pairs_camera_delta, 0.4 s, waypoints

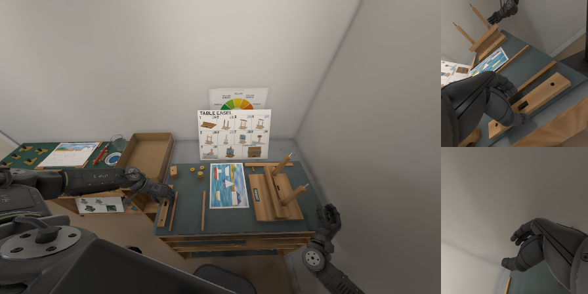R 414 237 583, -1 -85 52, 99 6 11, 36, tips 13 15 105, 18 64 105, 3 63 105, -11 64 102, -23 66 92. L -264 255 689, 0 74 67, -100 2 -2, 46, tips 13 -10 105, 17 -69 106, 3 -68 105, -10 -70 102, -23 -71 92. Base. Head 17 46. Camera 723, 0 -69 -72

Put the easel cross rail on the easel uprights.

R: thumb thumb_x=+0 thumb_y=+0 thumb_z=+0 middle middle_x=+0 middle_y=+0 middle_z=+0 ring ring_x=+0 ring_y=+0 ring_z=+0 little little_x=+0 little_y=+0 little_z=+0 | L: position x=+0 y=+16 z=+19 rotation rx=-0.1 ry=+0.3 rz=+0.3 grip=+1 thumb thumb_x=+0 thumb_y=+0 thumb_z=+0 middle middle_x=+0 middle_y=+0 middle_z=+0 ring ring_x=+0 ring_y=+0 ring_z=+0 little little_x=+0 little_y=+0 little_z=+0 | base forward=+0 left=+0 turn_left=+0.0
